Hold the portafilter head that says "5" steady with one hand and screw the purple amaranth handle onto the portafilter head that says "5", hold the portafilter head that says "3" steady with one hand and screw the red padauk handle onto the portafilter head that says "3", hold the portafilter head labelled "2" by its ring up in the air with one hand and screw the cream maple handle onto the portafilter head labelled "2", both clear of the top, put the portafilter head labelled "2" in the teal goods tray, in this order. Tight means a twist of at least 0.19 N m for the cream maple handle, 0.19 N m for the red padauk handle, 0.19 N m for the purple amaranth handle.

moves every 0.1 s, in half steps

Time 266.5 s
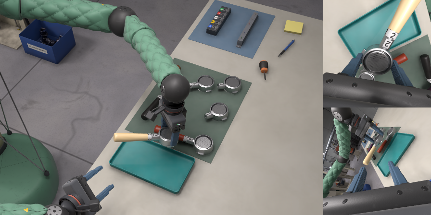C551 R452780409551534579547567442054e300726363 L498800457489599492469504595069e453770579

R497496504 L501492423503582484500e487470388
L502502433505574485500e483478398
L501512445504564487500e483484412
L502538466504544490500e485502436
R499496504 L501556484501524494500
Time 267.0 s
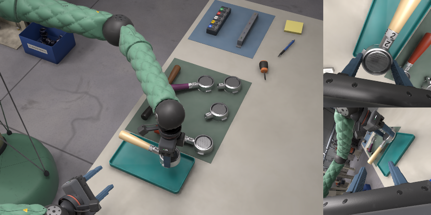C551 R452780409551533579547567442054e300726363 L499807442499600500526500597069e451764559

L500550498
L499526504
L499510504
hold
hold
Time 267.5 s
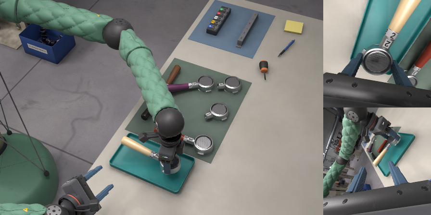C551 R452780409551534579547567442054e300726363 L499813441499600500528500596069e450768559

L498494502502500500500
hold
hold
R498496502
R499496504 L499494506
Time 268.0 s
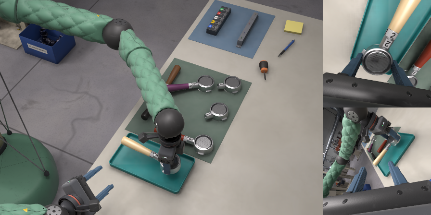C551 R452780409551534579547567442054e300726363 L499813441500600501528500596069e450768558

L501494508
R501496504
L499494504
hold
hold
L499498504
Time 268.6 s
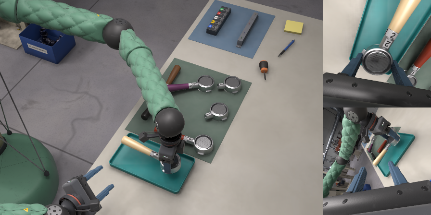C551 R452780409551534579547567442054e300726363 L500813442500600501528500596069e450768559

L501504504
L503518505
L503530505498502500500
L501538504
L499536504
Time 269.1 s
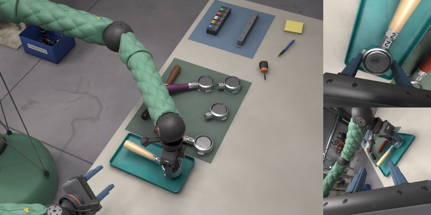C551 R452780409551534579547567442054e300726363 L501822442500600500528500596069e450772560

L498522502
L498508502
hold
L497496504
hold
hold
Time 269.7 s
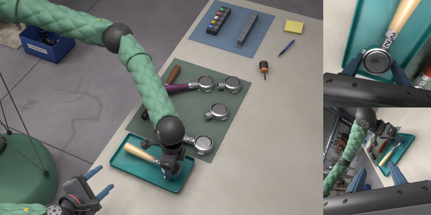C551 R452780409551534579547567442054e300726363 L500825442500600500528500596069e449774559

L500498502500500500521
hold
hold
hold
hold
hold
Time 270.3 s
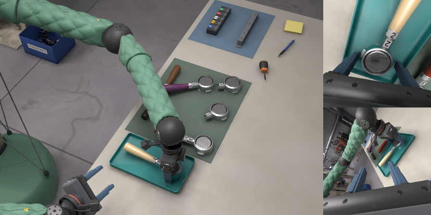C551 R452780409551534579547567442054e301726363 L500825442500600500528500596090e449774559

L497496504
L497490504
L499480504e496490477
L500454502e498476477
L500430502
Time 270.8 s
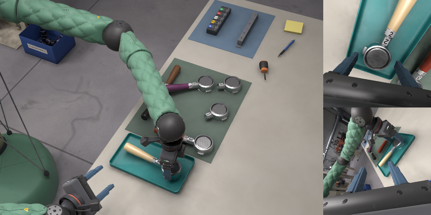C551 R452780409551534579547567442054e300726363 L500820442500600500528500596090e450771559

L497418504
L499412504
L499414504
L500426502
L500448502e497472471
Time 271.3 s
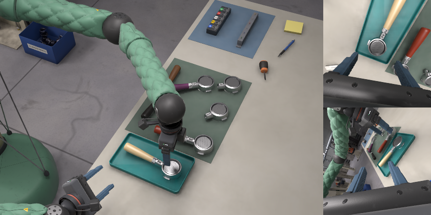C551 R452780409551534579547567442054e300726363 L500797442500600500529500596090e451761559

L497472504
L499486504
hold
hold
hold
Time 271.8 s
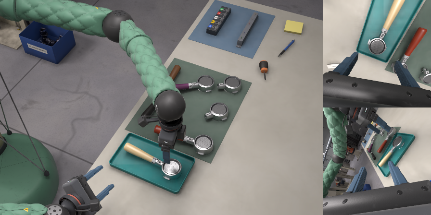C551 R452780409551534579547567442054e301726363 L500795442500600500528500596090e451759559

hold
hold
hold
hold
hold
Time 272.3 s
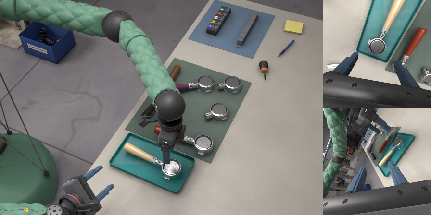C551 R452780409551534579547567442054e300726363 L500795442500600500528500596090e451759559

done
